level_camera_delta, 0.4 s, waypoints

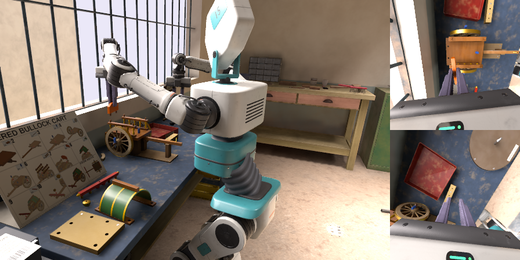R -80 346 1465, 0 100 0, 100 0 -8, 26. L -371 288 1254, 1 100 0, 98 -1 -20, 10. Base. Camera 1334, 1 31 95, 100 -4 0

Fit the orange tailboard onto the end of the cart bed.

R500500500500500500500 L490509543501513500490 B500500500
